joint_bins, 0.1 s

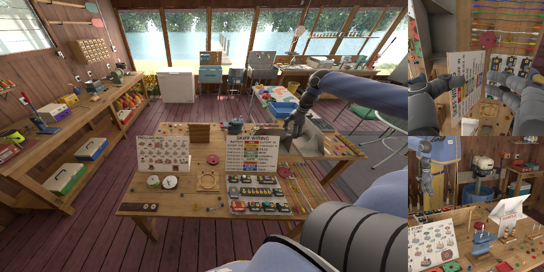R joints 134 86 -136 89 -84 3 -65, 593 -826 369, 8 1 -100, -92 39 -7, 38, tips 0 -32 159, 15 29 159, -15 29 159. Torso joints 923. Base. Camera 134 -43 937, 72 -28 -63, -37 -93 -1

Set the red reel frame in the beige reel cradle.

122 131 127 129 131 124 127 72 128 128 128 128 128 128 128 128 128 128 128 128 128
